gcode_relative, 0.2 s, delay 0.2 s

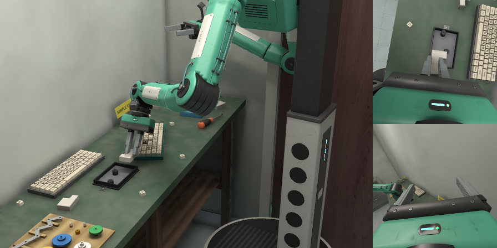R 511 -44 378, 50 86 -2, 86 -50 -4, 110. L 338 461 80, -10 54 -84, 98 19 1, 18. Camera -617 1539 801, 51 -76 -40, -83 -55 -1

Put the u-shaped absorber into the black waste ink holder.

T2 G91 G1 X-1.6 Y9.9 Z-5.5 A0.3 B0.2 C-0.8 S17.7
